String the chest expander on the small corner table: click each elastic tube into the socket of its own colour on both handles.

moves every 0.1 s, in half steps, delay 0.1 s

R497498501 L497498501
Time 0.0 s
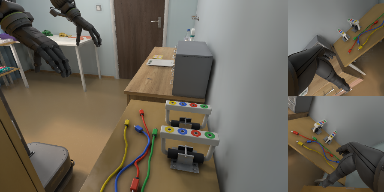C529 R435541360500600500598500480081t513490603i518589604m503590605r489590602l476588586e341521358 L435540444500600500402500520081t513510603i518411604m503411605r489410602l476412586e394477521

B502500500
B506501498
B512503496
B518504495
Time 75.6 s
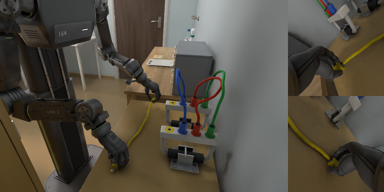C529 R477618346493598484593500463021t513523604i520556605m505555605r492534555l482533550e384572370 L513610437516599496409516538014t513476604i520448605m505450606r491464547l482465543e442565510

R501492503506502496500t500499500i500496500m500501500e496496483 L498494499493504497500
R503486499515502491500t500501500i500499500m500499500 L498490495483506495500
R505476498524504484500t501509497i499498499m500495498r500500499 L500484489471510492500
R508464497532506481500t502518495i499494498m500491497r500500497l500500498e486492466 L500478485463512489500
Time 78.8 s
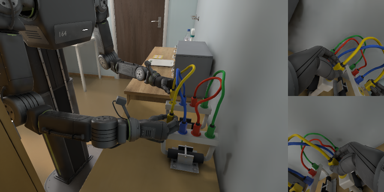C529 R520577353559517579580500440015t512526604i519553605m505553605r491536547l482535543e405571358 L529577398510514401401500490014t512476604i520449605m506450606r491464547l482465543e447572489

hold
hold
R497504501501500498500 L499504502498500499500
R499510502503500497500e502498496 L501510503496500500500
R500514500e499496491 L501514503
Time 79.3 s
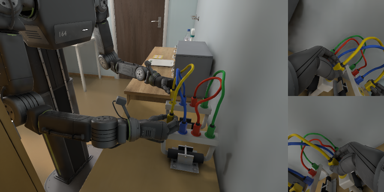C529 R520577353559517579580500440015t512526604i519553605m505553605r491536547l482535543e405571358 L529577398510514401401500490014t512476604i520449605m506450606r491464547l482465543e448572489

R500514500e498496488 L499514502
R498512499501500498500e499498491 L497514501t502479492i499508497
R497512501 L497512501
R495512502 L497512501
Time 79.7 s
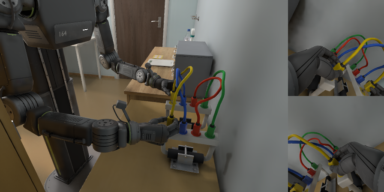C529 R520580353560515579580500440015t512526604i519553605m505553605r491536547l482535543e405571357 L530579398510512401401500490014t512476604i520449605m506450606r491464547l482465543e448572490

R494512504 L497514501
R494514504 L497518501
R497516503 L496520500
Lt500481494i498510497m498514493
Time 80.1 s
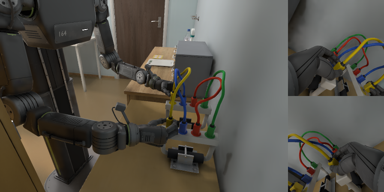C529 R519581353560515579580499440015t512526604i519553605m505553605r491536547l482535543e405571357 L530581398510511401401500490014t514475604i521448605m506449606r491464547l482465543e449572490

hold
hold
hold
R497504503t502527488i499486495m499484493 L496506500t503472488i497514495m499519490
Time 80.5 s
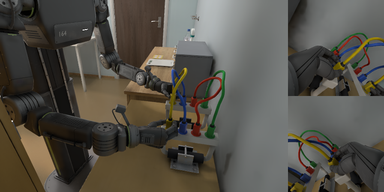C529 R520582353560515579580499440015t512526604i519553605m505553605r491536547l482535543e405571358 L530582398510511401401500490014t513475604i520448605m505448606r491464547l482465543e449572490

R497506503t503531485i498484494m499482491 Lt504468485i497516494m499520489
R497508503t503532485 L496510498i497516493m499521488
R497510503m498481491 L496512498
R497514503m496481490 L494516500
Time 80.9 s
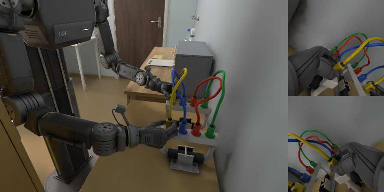C529 R519583353560515579580499440014t513527604i520553605m508553605r491536547l482535543e405571358 L529582398510511401401500490014t513474604i519448605m505448606r491464547l482465543e449572490

R497516503 L494518500
R497518503 L494520500
R497518503t502532484m494480489 L494522498
R496520505 L493524497t503468484i498518493m498519490
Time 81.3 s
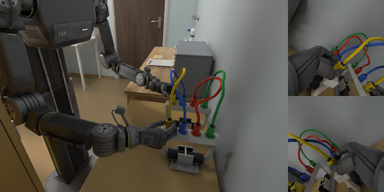C529 R519584353560514579580499439014t515527604i520553605m510553605r491536547l482535543e405571359 L529583398511511401401501489014t514474604i519448605m506448606r491464547l482465543e449572490

Rt502532483i497483493m495482491e493500495
R494514504 L492516499
hold
L492512499t501470485i497519492m494521489
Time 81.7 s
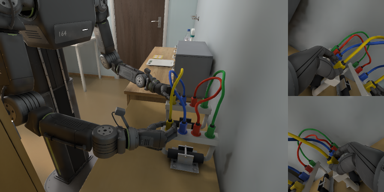C529 R519585353560514579579499439014t516528604i522554605m510554605r491536547l482535543e405571358 L529585398511511401401501489013t516473604i520447606m510447606r491464547l482465543e449572490

Rt500530485i495481493m494480491
Lm495521490
Rt501530484i496482493m494481491
R497508503 L494508500
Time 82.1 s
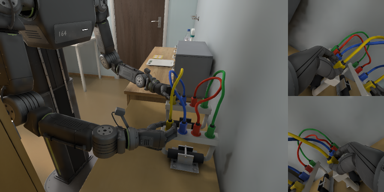C529 R519585354560514578579499439014t517529604i520555606m509555606r491536547l482535543e405571358 L529585398511511401401501489014t516472604i520446606m507446606r491464547l482465543e449572490

R500500500 L497500501
R501496498 L499496502
R502494496 L499494502
R502494496 L499494502
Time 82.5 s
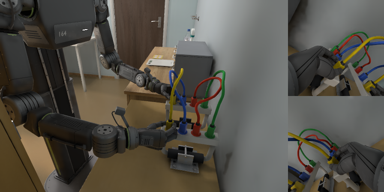C529 R519584354560515579580499439014t515529604i520555605m504555606r491536547l482535543e405571358 L529584398510511401401501490013t514472604i519446606m504446606r491464547l482465543e449572490

L499494502
Lt504469484i499518493
hold
hold
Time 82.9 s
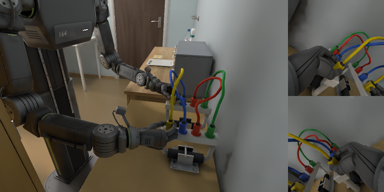C529 R520584353560515579580499440014t514527604i519554605m503553606r491536547l482535543e405571357 L529584398510512401401500490013t513473604i519447606m503447606r491464547l482465543e449572490

R498498499t502517494i499491498m501491497 L497498501t502483494i498509497m501510496
Rt500501500i501500500m500499500 Lt500499500i499500500m500500501
R498500499t500499500i500501500m500501500 L497500501t500501500i499499500m500499500
Rt500499500i500502500m499502500 L497502501t500501500i499498500m499498500
Rt500499499i499502499m500502499 L497502501t500501500i499498500m499498499
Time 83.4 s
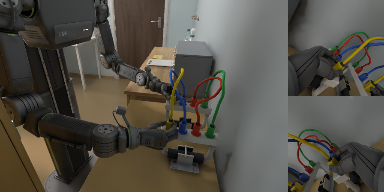C529 R520584353560515579580500440017t514525604i519555606m503555606r491536547l482535543e405571357 L530584398510512401401500490017t512476604i520446606m504446607r491464547l482465543e449572490

R496500498t500498500i500503500m500503500 L498502506t500502500i500497500m499498500
R492498492500506500500t499494500i500504500m501504500r500500502l500499503 L497498512t500505500i500495500m501495499r500500502l500501503
R485496485500510500500t499495500i501502500m501503500r500499503 L497496523i501497500r500501503
R477492477500518500500t499497500m502501499r500498506l501499505 L495492533m502498499r500502506l501502505
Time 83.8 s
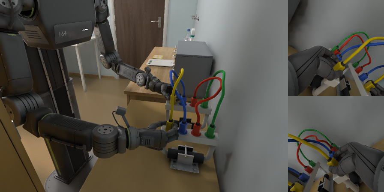C529 R519584353560515578579500439024t514522604i519558605m503558606r491536547l482535543e405571357 L529584399510512401401500490023t512478604i519442606m503443607r491464547l481465543e449572491

R469490474500522500500r500499503 L494490541l500500503
R467484480501518498500l500500502 L491486548r500500503l500500502
R463482489500510496500t500497500i500503500m500503500r500500502l500500501 L486484555t500502500i500498499m500498499r500500502l500500501
R458476498499504493500t500492500i500509500m500509500l500500501 L474478563t500508500i500492499m500492499l501500501
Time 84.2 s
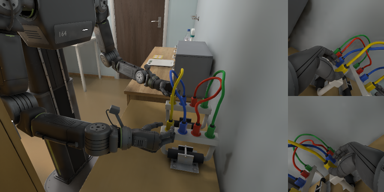C529 R516583348568515572573500431027t513519604i520559605m505559605r491534552l482534548e399571358 L529582404510512401401500490028t512481604i520441606m505440606r491466553l481466548e448570497

R450472501499500493500t500486500i500514500m500514500 L461472568t500513500i500487500m500487500r500500502
R442472504499500493500r500500502l500500501 L448466574t500512500i500488500m500488500l500500501
R439472507497500490500 L438466572
R442474509497500490500 L439466564
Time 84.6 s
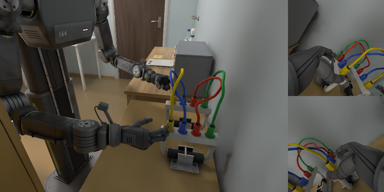C529 R508579348570513571571497430052t513507604i520572605m505572605r491534554l482534549e391571359 L523579415510512401401499490051t512492604i520429605m505429605r491466555l482466549e443567507

R451478508497500490500i500501500m500501500 L444470553
R461482506499500491500 L455476540
R472486506 L467484528
R481492503500498496500 L481490516
